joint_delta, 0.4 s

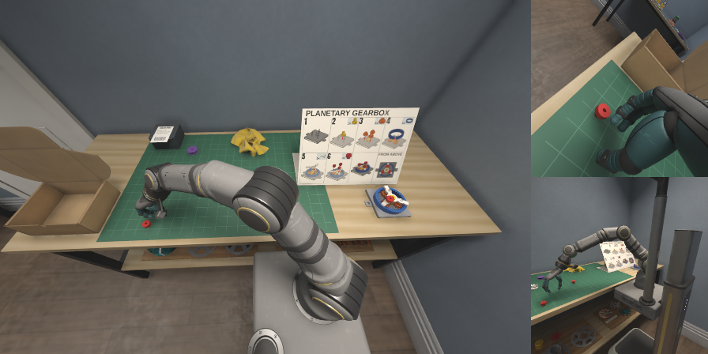R joints -54 36 8 81 22 33 -44, 293 511 67, 0 -2 -100, 4 100 -2, 33, tips 12 16 104, 20 62 105, 5 62 105. Torso joints 451. Base. Camera 14 157 615, 61 -2 -79, -4 -100 0

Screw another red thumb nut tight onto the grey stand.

R512696578213483670339501t500500500i500500500m500500500 B500500500
